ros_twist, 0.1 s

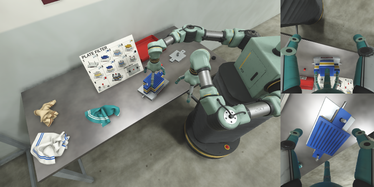R 633 -124 131, 0 0 -100, -74 67 0, 141, tips 0 -79 147, 68 39 146, -69 39 147. L 443 56 210, 0 0 -100, 22 98 0, 142, tips 0 82 147, 71 -41 147, -71 -41 147. Base. Camera 705 561 913, 3 -57 -82, -100 2 -5

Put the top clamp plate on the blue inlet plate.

right_twist: {linear: {x: -0.005, y: -0.001, z: 0.009}, angular: {x: 0.00, y: 0.00, z: 0.00}}
right_gripper: {position: 0.141}
right_thumb: {thumb_x: 0.000, thumb_y: 0.000, thumb_z: 0.000}
right_index: {index_x: 0.000, index_y: 0.000, index_z: 0.000}
right_middle: {middle_x: 0.000, middle_y: 0.000, middle_z: 0.000}
left_twist: {linear: {x: 0.000, y: 0.000, z: 0.000}, angular: {x: 0.00, y: 0.00, z: 0.00}}
left_gripper: {position: 0.142}
left_thumb: {thumb_x: 0.000, thumb_y: 0.000, thumb_z: 0.000}
left_index: {index_x: 0.000, index_y: 0.000, index_z: 0.000}
left_middle: {middle_x: 0.000, middle_y: 0.000, middle_z: 0.000}
cmd_vel: {linear: {x: 0.000, y: 0.000}, angular: {z: 0.00}}
